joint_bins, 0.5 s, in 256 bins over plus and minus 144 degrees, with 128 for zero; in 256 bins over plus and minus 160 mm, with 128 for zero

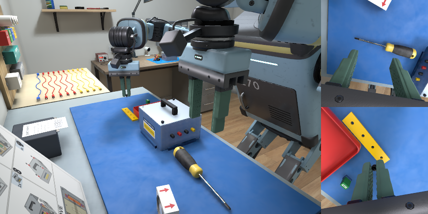R joints 138 45 -104 94 -78 88 -18, 547 -259 93, 0 1 -100, 91 -41 0, 8. L joints 141 37 -91 83 -75 103 -131, 561 224 202, 0 0 -100, 2 -100 0, 50. Torso joints 357. Base. Camera 779 472 365, -42 -81 -40, -88 47 -1

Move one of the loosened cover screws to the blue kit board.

125 130 126 128 125 125 142 0 128 128 128 128 128 128 128 116 128 128 128 128
